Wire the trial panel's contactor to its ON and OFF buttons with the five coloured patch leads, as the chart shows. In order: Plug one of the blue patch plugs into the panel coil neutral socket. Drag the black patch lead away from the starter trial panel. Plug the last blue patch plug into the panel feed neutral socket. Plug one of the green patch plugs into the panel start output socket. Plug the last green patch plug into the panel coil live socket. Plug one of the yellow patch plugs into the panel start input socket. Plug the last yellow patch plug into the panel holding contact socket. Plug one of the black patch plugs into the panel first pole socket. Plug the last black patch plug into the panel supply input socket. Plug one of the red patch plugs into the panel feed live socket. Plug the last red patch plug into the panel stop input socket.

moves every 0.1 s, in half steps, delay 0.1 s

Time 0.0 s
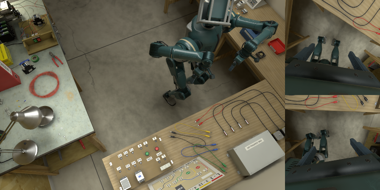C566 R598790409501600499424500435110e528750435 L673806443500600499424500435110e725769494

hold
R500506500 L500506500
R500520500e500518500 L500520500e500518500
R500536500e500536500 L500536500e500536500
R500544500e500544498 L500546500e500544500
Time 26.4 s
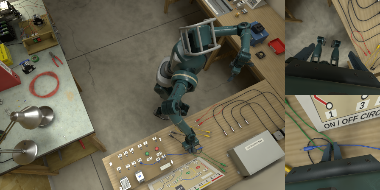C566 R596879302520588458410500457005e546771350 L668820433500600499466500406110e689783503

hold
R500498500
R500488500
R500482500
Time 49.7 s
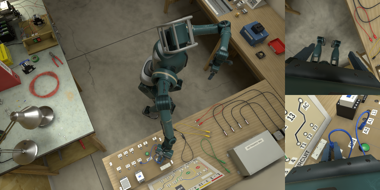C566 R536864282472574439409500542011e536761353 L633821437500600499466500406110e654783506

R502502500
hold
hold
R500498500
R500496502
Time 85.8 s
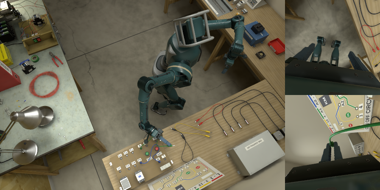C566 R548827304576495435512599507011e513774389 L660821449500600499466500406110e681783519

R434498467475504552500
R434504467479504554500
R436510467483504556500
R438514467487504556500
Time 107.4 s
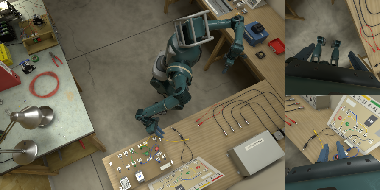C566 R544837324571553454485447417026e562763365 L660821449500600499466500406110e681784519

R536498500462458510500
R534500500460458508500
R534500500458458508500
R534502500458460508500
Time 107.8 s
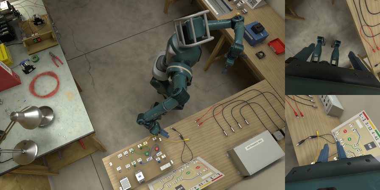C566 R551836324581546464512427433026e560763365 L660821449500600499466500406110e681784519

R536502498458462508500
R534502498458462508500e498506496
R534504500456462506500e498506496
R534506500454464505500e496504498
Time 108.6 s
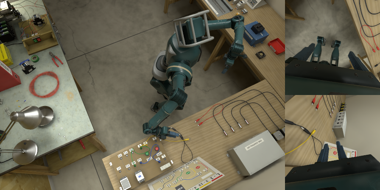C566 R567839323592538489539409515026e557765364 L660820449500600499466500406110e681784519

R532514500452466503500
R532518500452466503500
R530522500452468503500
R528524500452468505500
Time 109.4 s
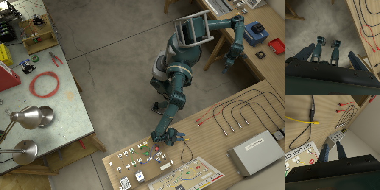C566 R580849323589544509516451586026e556770361 L660821449500600500466500406110e681784519

R520550500452466507500e498516490
R520558500456468508500e498520488
R520562500462472506500e496524486
R520562500468476506500
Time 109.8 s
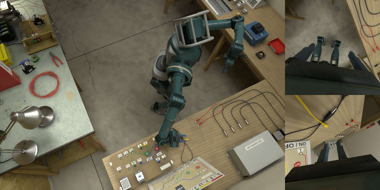C566 R585861323584553514493484598026e555774359 L660820449500600499466500406110e681784519

R516556502476484504500
R512542502486490502500
R508526502494496502500
R502514500
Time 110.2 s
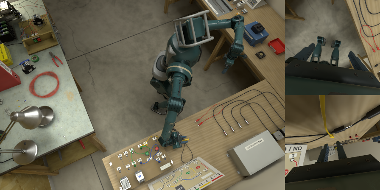C566 R588872323581557515482499598026e554779356 L660821449500600499466500406110e681784519

R500504500
R500500500500500500500
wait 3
R502500500
R506504500500496500500
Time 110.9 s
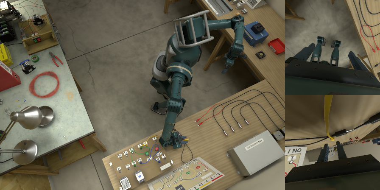C566 R588873323581557515482500598026e554779356 L660821449500600499466500406110e681784519

R508506502498494500500
R506508502498496500500
R506508502500498500500
R506510502
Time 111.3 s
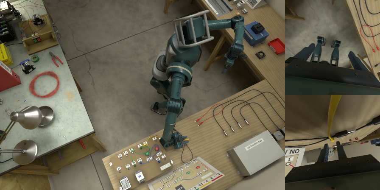C566 R590874324580557517479500598026e554780356 L660821449500600499466500406110e681784519

R504510502
R504510502
R504510502
R504510502
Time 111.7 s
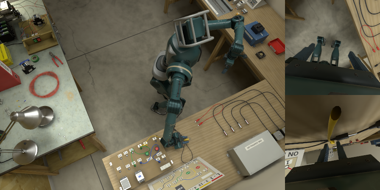C566 R591877324580557517479500598026e553782355 L660821449500600499466500406110e681784519

R506510502
R506510502
R504510504
R500500500
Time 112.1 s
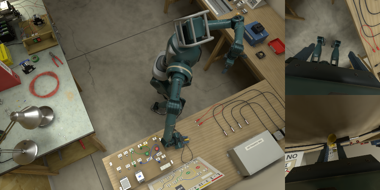C566 R592878325580557517479500598026e553783355 L660820449500600499466500406110e681784519

hold
hold
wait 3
R500500500500500500474
hold
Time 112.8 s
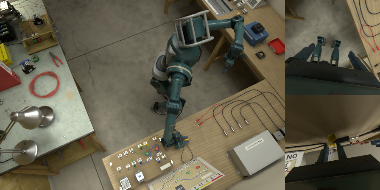C566 R592878325580557517479500598026e553783355 L660821449500600499466500406110e681784519

hold
hold
hold
hold
R498486500
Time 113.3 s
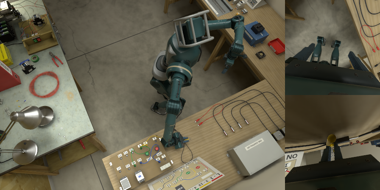C566 R592878325580557517479500598011e553783355 L660821449500600499466500406110e681784519

R496470498498498502500
R490446496492498508500
R484424492488498514500
R472406486482498520500e537410548
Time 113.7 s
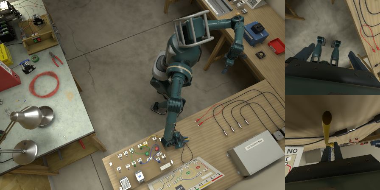C566 R590870324577561515478503597011e556772360 L660821449500600500466500406110e681784519

R460398482478496526500e545410559
R448402475474496528500e539424558
R438414469474494530500e513442554
R422430461476494532500e500460542
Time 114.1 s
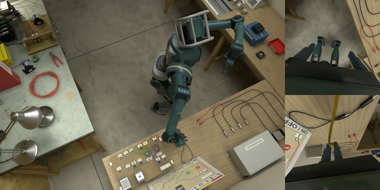C566 R580848319563577505473516595011e563755372 L660821450500600500466500406110e681784519

R408446455476494534500e504478524
R403462451476492534500e506494508
R399474449478492534500e502504496
R395484449478492534500e498510486
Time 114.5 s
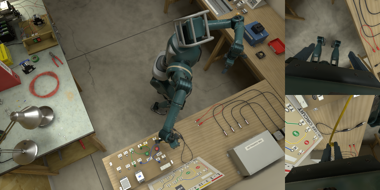C566 R563837311545589493464524590011e563753375 L660821449500600499466500406110e681784519

R391490447480492536500
R393496447482492538500
R393500447482490538500
R393502447482490538500e486530474
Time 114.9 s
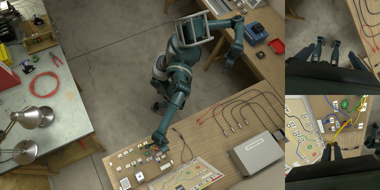C566 R536834298517597480450526583011e560757370 L660821449500600499466500406110e681784519

R391504447484490538500
R391504447486492540500e466536476
R393506447486492538500e452536483
R395512449488490538500e450542481
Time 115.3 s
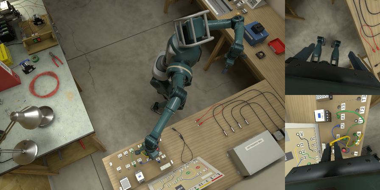C566 R511834286490595469437518576011e553766365 L660821449500600499466500406110e681784519

R399524451490492540500e462552476
R412544455490494536500e470556474
R428564463492494532500e478560474
R450580475494496524500
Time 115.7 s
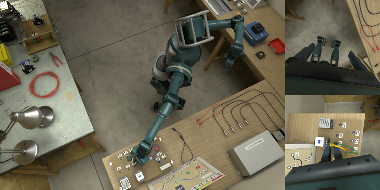C566 R490840276467586461430505571011e545778359 L660820449500600499466500406110e681784519

R472590486496498514500
R486580494
R494560498
R498538500500500500500
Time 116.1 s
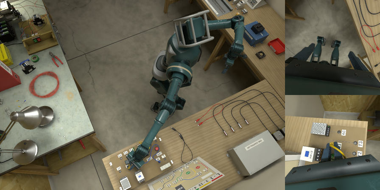C566 R484858273460582459428500569011e543788356 L660821449500600499466500406110e681784519

R500520500
R502508500
hold
hold
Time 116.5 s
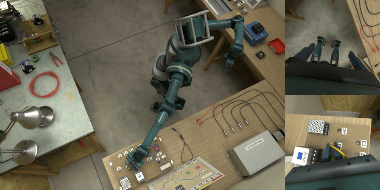C566 R484861273460582459428500569011e543790355 L660821449500600499466500406110e681784519

hold
hold
R498502500500510500500
R498502500500520500500
R498500500500522500500
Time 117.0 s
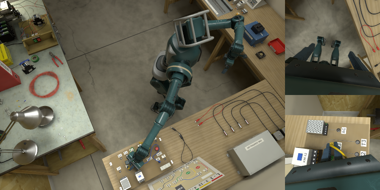C566 R484862273458582461432500573011e544790355 L660821450500600499466500406110e681784519

R498498502500522502500
R500500502500514500500
R500502500500504500500
R500500500
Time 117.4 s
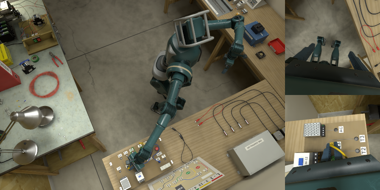C566 R484862273453582467442500581011e546794353 L660821449500600499466500406110e681784519

hold
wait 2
R500502498
R500506498
R500510498
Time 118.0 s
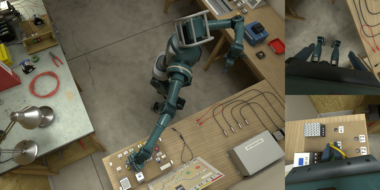C566 R484862273453582466441500581011e546794353 L660821449500600499466500406110e681784519

R500512500
R498516500
R498516500
R500512500
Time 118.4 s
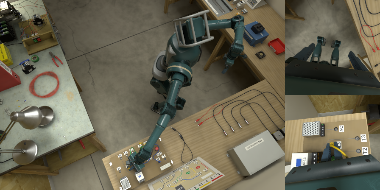C566 R484864273453582466441500581011e546795353 L660821450500600499466500406110e681784519

hold
hold
R500502500
R498496500
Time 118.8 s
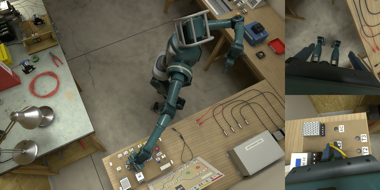C566 R484864273453582466441500581011e546795353 L660821450500600499466500406110e681784519

R496492496
R494494494
R496502498
R498504498
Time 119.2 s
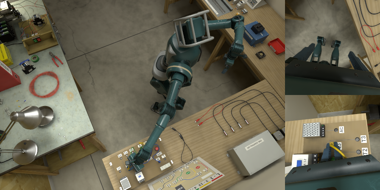C566 R483863273453582467442500581011e546796353 L660821449500600499466500406110e681784519

R500506500
R500510500
R500512500
hold
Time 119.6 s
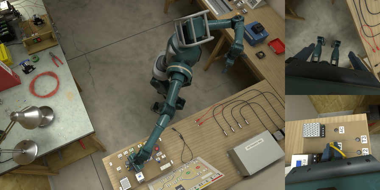C566 R483864272453581466441500581011e545797353 L660821450500600499466499406110e681784519

hold
R500504500
R500498500
R506496504
R512496508
R510498506
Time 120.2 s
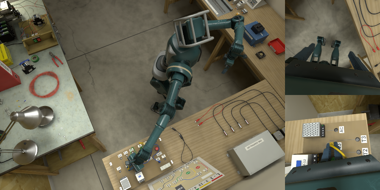C566 R484864273453582467441500581011e546796353 L660821449500600500466500406110e681784519

R502504502
R500508500
R500512500
hold
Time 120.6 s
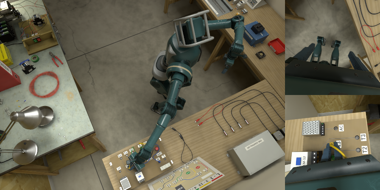C566 R485864274453581466441500581011e547794353 L660820450500600499466500406110e681784519

hold
R500510502
hold
hold
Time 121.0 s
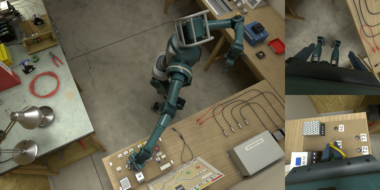C566 R485864273453581466441500581011e547794353 L660821450500600499466500406110e681784519

R502502502
R502496502
R500494496
R498496492
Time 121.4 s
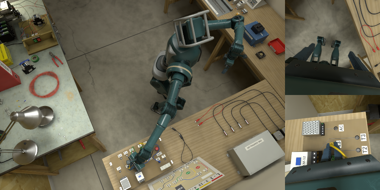C566 R485863274453582466442500581011e547794353 L660821449500600500466500406110e681784519

R498502494
R500504498
R500508498
R500510500
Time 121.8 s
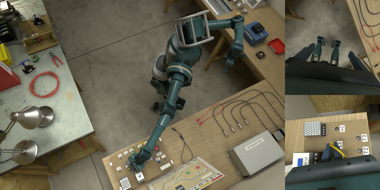C566 R485864272453582466441500581011e546795353 L660820449500600499466500406110e681784519

R500510500
hold
hold
R498504500
R498498502
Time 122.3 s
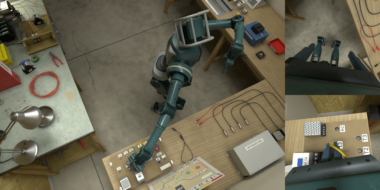C566 R485864272453581466441500581011e546796353 L660821450500600499466500406110e681784519

R496496506
R492496510
R494500506
R498504502
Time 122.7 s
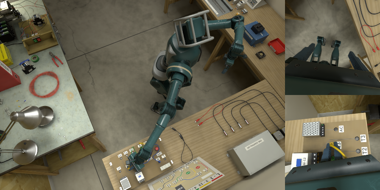C566 R483863274453582466441500581011e546794353 L660821449500600499466500406110e681784519

R500508500
R502512500
hold
hold
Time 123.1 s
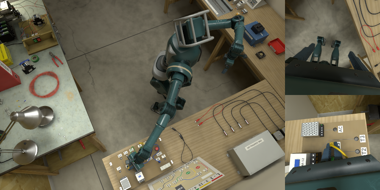C566 R484864274453581466441500581011e546795353 L660820450500600499466500406110e681784519

hold
R500504500
R500498498
R496496492
R492498488
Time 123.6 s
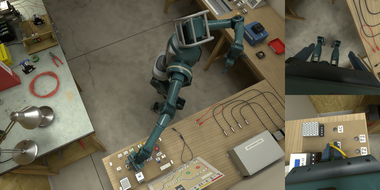C566 R483863273453582466441500581011e545796353 L660821449500600500466500406110e681784519

R494502490
R498504496
R500506500
R500510500
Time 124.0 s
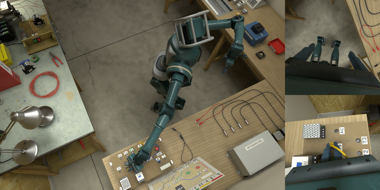C566 R482864272453582466441500581011e545798353 L660820449500600499466500406110e681784519

R500512500
hold
hold
R500506500
R500502500
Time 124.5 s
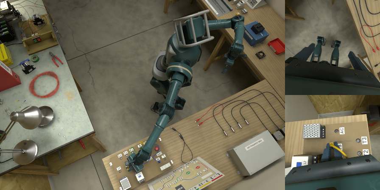C566 R483864272453581466441500581011e545798353 L660821450500600499466500406110e681784519

R500500500
hold
hold
R502496502
R504492504
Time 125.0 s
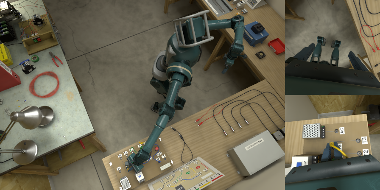C566 R483864272453582466442500581011e545798353 L660821449500600499466500406110e681784519

R506494504
R510498506
R508502504
R504502502
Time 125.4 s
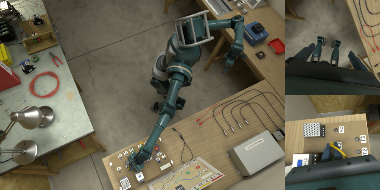C566 R484863273453582466441500581011e546794353 L660820449500600500466500406110e681784519

R500506502
R500508500
R500512500
R500512500
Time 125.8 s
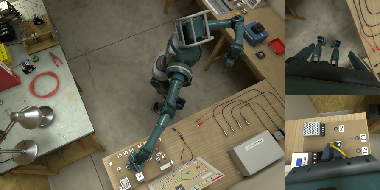C566 R484864273453582466441500581011e546795353 L660820449500600499466500406110e681784519

R500508500
hold
hold
R500512500
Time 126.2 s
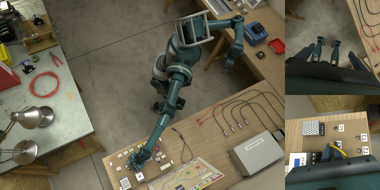C566 R484865273453582466441500581011e546795353 L660821450500600499466500406110e681784519

R500520500
R500526500
R500530500
R500532500
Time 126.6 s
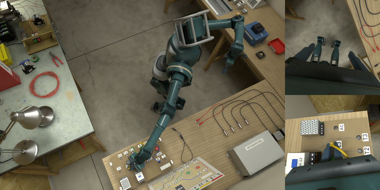C566 R484866273453581466441500581011e546797353 L660820450500600499466499406110e681784519

R500538500
R500540500
hold
hold
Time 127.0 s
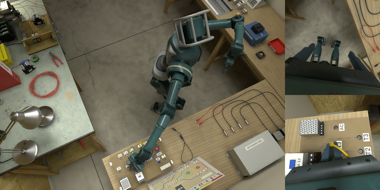C566 R484868273452581465441500581011e546798352 L660821450500600499466499406110e681784519

hold
R502534502
R502540502
hold
hold
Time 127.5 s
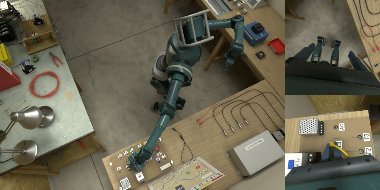C566 R484868273452580465441500581011e546798352 L660821450500600499466499406110e681784519

hold
R502518502
R502504502
R502500502
hold
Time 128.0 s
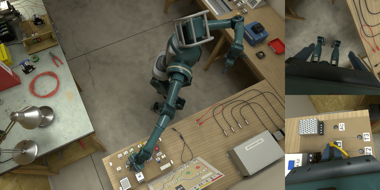C566 R484868273453581466441500581011e546797353 L660821449500600500466500406110e681784519

hold
R502498500
Re506502498
hold
hold
